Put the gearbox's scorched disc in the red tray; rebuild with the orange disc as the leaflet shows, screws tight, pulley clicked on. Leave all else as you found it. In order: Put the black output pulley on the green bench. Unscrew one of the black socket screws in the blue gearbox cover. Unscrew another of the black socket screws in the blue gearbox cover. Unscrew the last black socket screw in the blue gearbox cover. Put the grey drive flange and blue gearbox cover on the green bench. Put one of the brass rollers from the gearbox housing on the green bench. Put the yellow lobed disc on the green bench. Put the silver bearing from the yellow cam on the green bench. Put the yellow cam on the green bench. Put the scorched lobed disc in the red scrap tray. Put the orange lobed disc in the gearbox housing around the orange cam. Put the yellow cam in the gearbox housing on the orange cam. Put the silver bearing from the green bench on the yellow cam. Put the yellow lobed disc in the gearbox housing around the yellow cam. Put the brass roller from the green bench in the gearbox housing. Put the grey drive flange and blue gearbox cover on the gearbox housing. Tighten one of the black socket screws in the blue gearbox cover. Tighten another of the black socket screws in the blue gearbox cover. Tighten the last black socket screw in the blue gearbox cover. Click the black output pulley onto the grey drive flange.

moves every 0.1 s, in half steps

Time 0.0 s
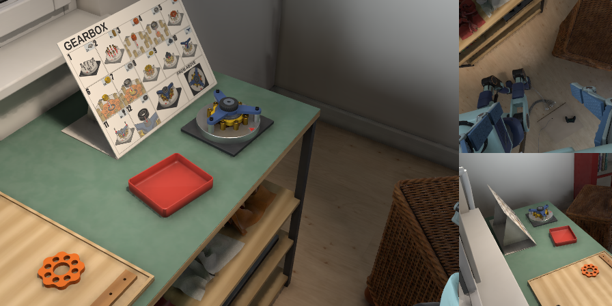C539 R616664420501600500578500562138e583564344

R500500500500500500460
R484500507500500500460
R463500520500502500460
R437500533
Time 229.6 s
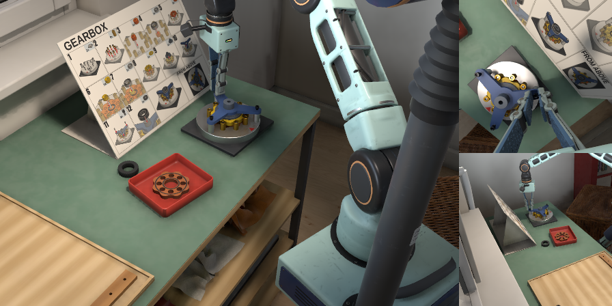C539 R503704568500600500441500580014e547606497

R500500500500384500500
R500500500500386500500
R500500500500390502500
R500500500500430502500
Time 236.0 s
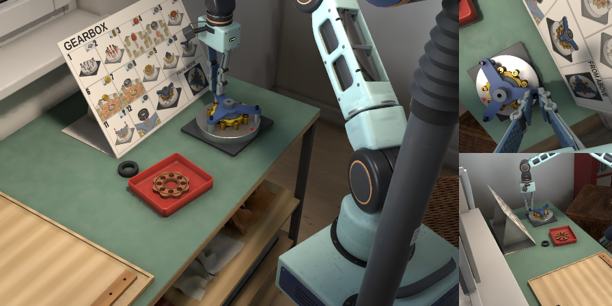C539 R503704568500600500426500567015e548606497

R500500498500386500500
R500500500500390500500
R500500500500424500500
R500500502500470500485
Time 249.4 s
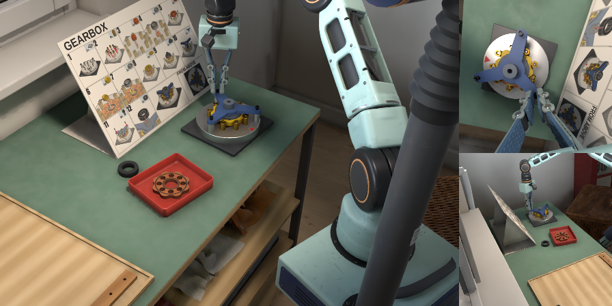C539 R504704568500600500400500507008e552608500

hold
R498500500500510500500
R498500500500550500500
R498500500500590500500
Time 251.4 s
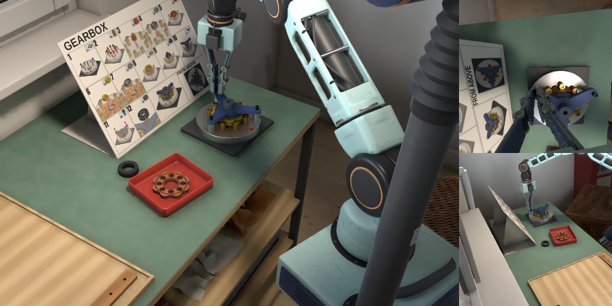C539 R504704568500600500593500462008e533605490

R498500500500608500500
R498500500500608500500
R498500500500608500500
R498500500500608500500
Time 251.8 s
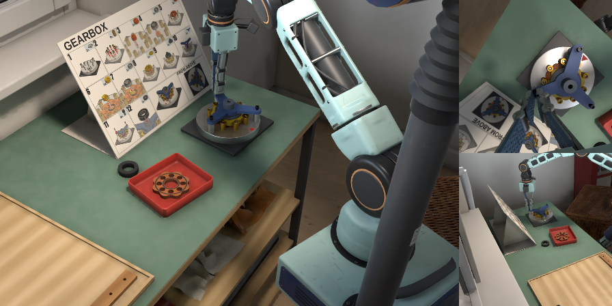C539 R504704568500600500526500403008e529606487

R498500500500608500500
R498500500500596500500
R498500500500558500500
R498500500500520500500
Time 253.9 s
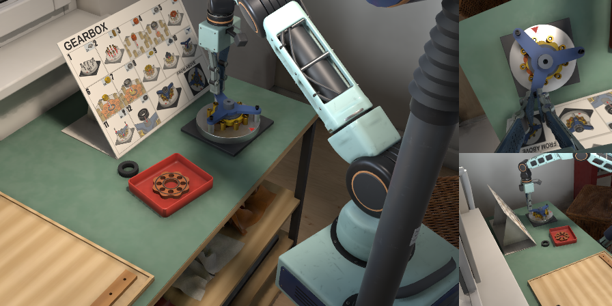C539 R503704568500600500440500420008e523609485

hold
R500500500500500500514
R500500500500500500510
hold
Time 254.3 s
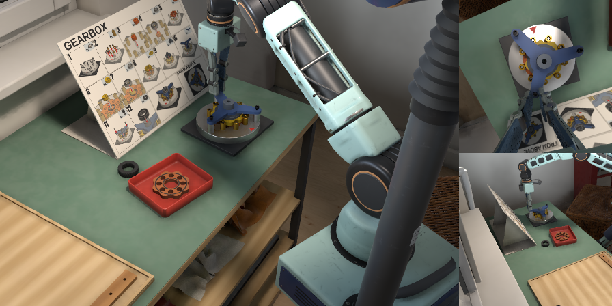C539 R503704568500600500439500421020e523609485

hold
hold
hold
R500490500
R500478500500496500500
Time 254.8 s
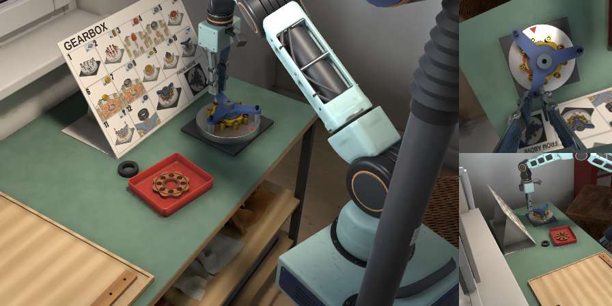C539 R503703568500600500439500421018e523608485

R500476498502474500500
R500482496500446500500
R500480492500418500500
R499478488500400500500
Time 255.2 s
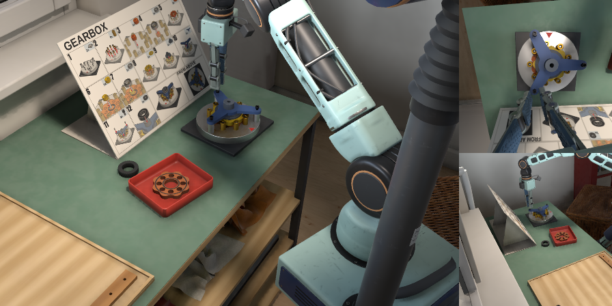C539 R503699567500600500465500406018e526605485

R497480480500394500500
R497484478500392500500
R497488474500392500500
R497492472500392500500
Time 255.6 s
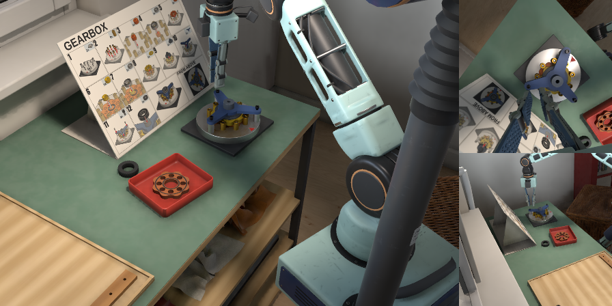C539 R503695562500600500552500415018e531598482

R497496472500392500500
R497496472500392500500
R497498470500392500500
R497500470500392500500
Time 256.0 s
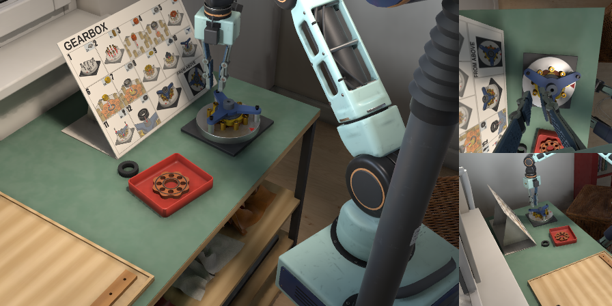C539 R502694556500600500598500480018e536593480

R499500472500392500500
R497500472500394500500
R497500472500392500500
R497500472500390500500
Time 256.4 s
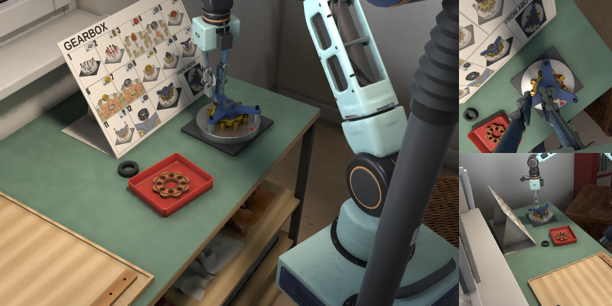C539 R501694550500600500581500558018e541589479

R499500470500392500500
R497502470500392500500
R497502472500392500500
R497506472500392498500
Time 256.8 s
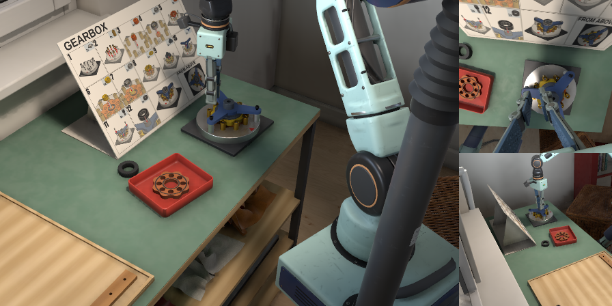C539 R500694544500600500512500599018e547586478

R499508474500392500500
R497512476500394500500
R499516480500394500500
R499522482500396500500
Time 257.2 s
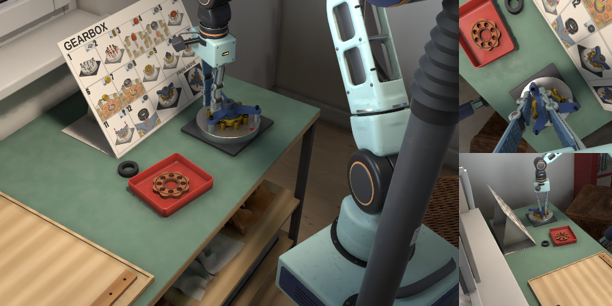C539 R500696539500600501443499582018e551585479

R500520490500416500500
R500514496500440500500
R500508498500468500500
R500504500
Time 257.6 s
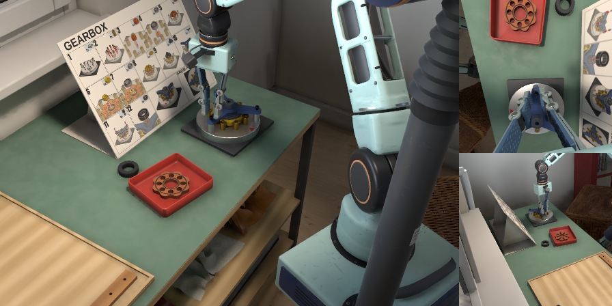C539 R500700537500600500407500538018e554586482

hold
R500500500500500500500
hold
R500500500500500500496
R498504500
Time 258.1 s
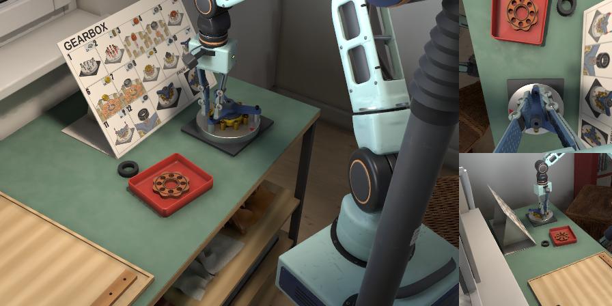C539 R500700537500600500407500537017e554586482

R498510500
R498512502
R500510502
R500510500
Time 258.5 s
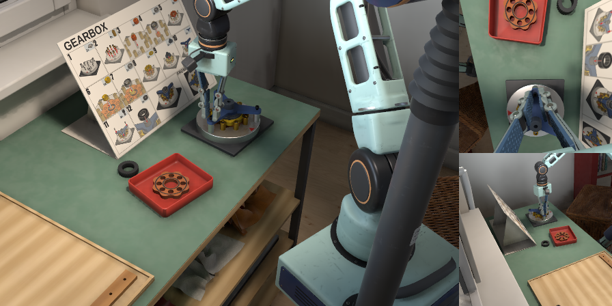C539 R499702537500600500407500537014e553588483

R500510498
R500508500
R500504500
R500500500
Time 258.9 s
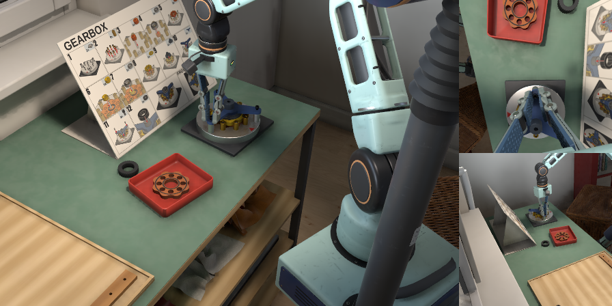C539 R499704537500600500407500537014e553588483

hold
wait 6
R500498500500500500485
hold
hold
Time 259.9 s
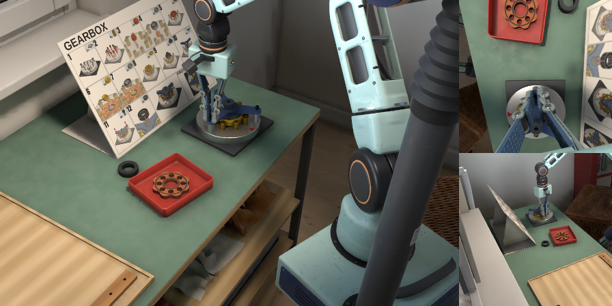C539 R500704537500600500407500537009e553588483

hold
R500498502500508500500
R500498502500548500500
R500498502500592500500
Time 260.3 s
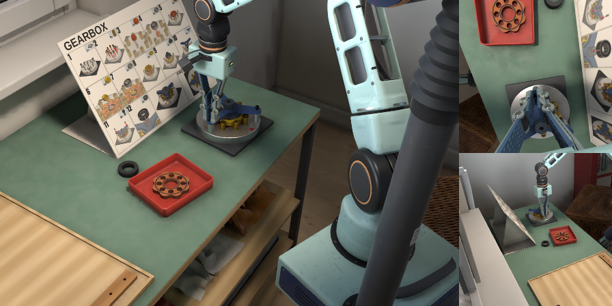C539 R499704537500600500419500559008e552588483

R500498500500610500500
R500498500500616500500
R500498500500616498500
R500498500500616498500
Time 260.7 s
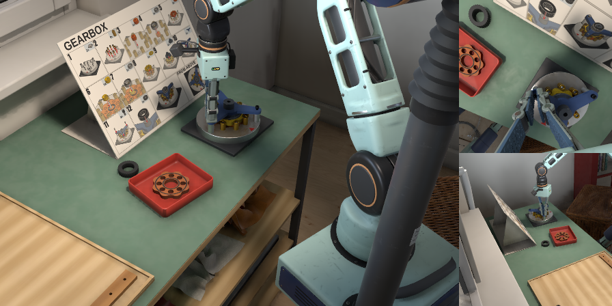C539 R499704537500600500494500600008e546586479

R500498500500616500500
R500498500500614500500
R500498500498614500500
R500498498500614500500
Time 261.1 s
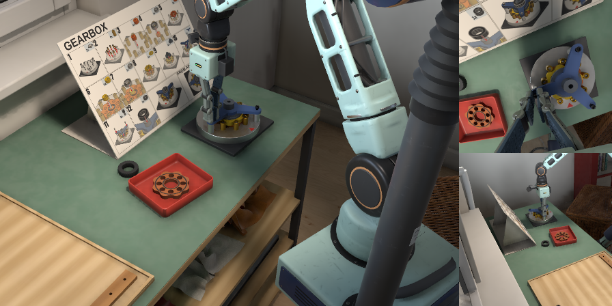C539 R500704537500600500573500569008e541586475

R500498498500616500500
R498498498500614500500
R498498498498614500500
R498498498498614500500
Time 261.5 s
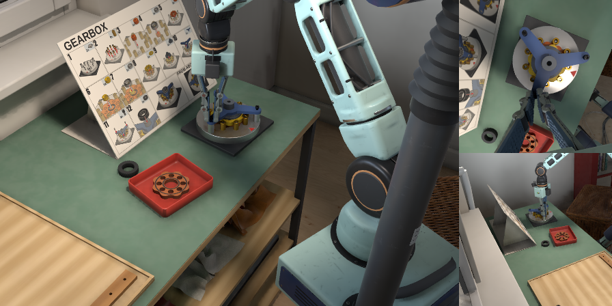C539 R500704537500600500599500489008e535586471

R498498498498614500500
R496498498500614500500
R496498498500614500500
R496498498500614500500
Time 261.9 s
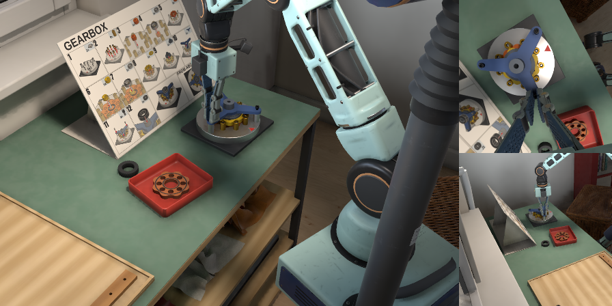C539 R500704537500600500554500416008e529587467

R496498498500616500500
R496498500500614500500
R494498500498614500500
R494498500498606500500
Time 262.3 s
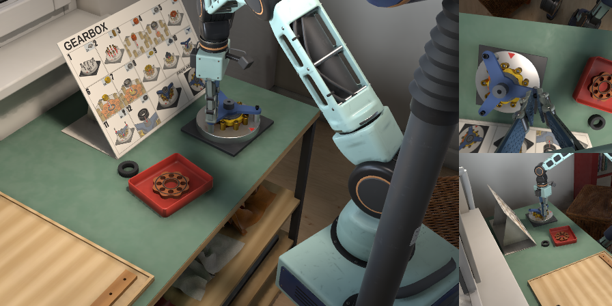C539 R500704537500600500482500402008e523590464

R494498500500566500500
R494498500502522500500
hold
hold
R500500500500500500500
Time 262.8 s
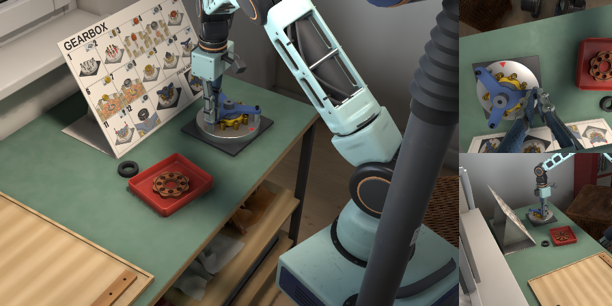C539 R500704537501600500453500412008e520591462

hold
hold
hold
R500500500500498500514
R500500500500500500506
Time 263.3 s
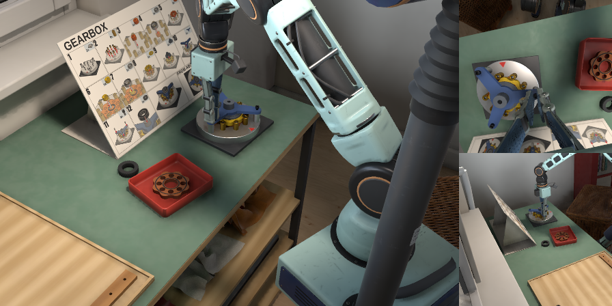C539 R500704537501600500454500411011e520591462

hold
hold
R500500502500498500500
R498500502500464502500
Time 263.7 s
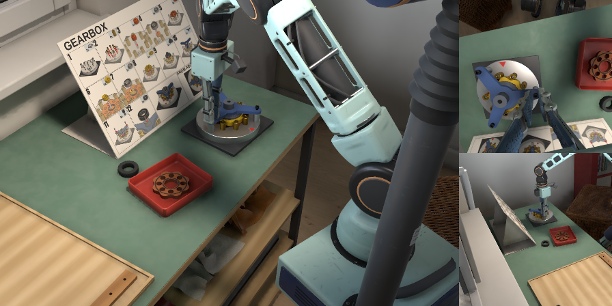C539 R500704537501600500457500410014e520591462

R496500500500418502500
R500500500500392500500
R500500500500386500500
R500498500500386500500
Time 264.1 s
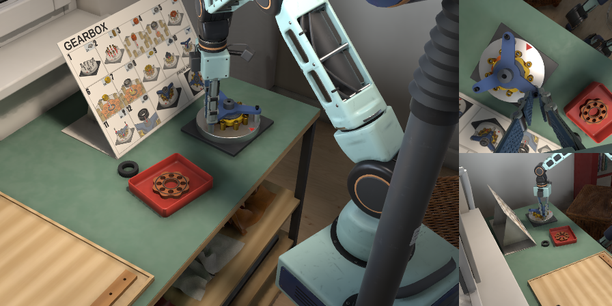C539 R499704537500600500534500406014e526588466

R500498500500386502500
R500500500500384502500
R500500500502384500500
R500500498502384500500
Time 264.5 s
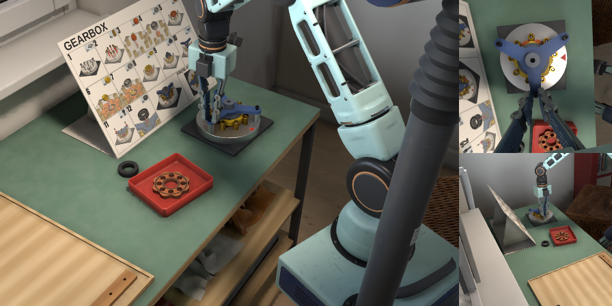C539 R499704537500600500594500467014e532587469

R500500500500384500500
R502500500500386500500
R500500500500386500500
R500498500500386500500
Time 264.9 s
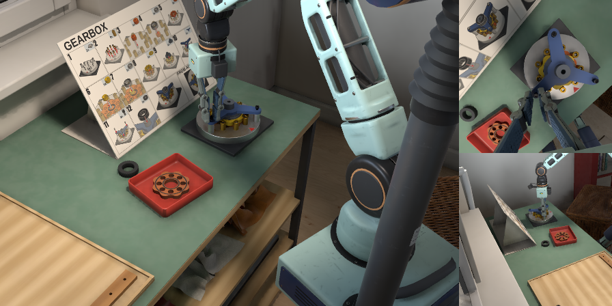C539 R499704537500600500586500551014e538586473

R500500500500386500500
R500500500500386500500
R500500500500386500500
R500500500500386500500
